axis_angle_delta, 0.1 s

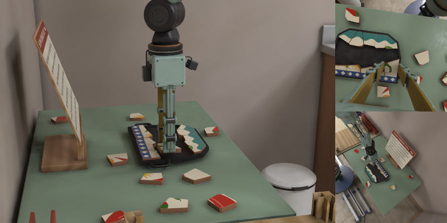R 580 177 62, 0 0 -100, -76 64 0, 53. Base. Camera -219 1145 539, 61 -74 -30, -77 -63 -1

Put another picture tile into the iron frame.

position: 0.1 0.1 -0.3; gripper: 5.0
base: 0.0 0.0 0.0
